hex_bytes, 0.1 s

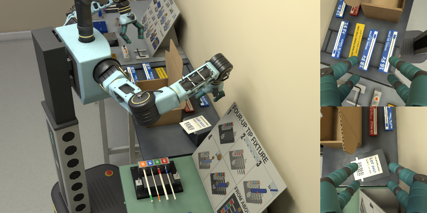R 201 925 1229, -9 91 41, 98 0 22, 51, tips 19 -34 131, 19 33 131, -19 33 131, -19 -33 131. L -113 956 1745, 31 90 -31, -87 14 -47, 51, tips 19 33 131, 19 -34 131, -19 -34 131, -19 34 131. Base. Camera 1157, 1 62 78, 100 -2 0

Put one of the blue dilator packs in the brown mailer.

7F37F67F78008008008BD80080080080080080080080080080080080080F80F7FC8008008008B38008008008008008008008008008008008007FC7FD7FF
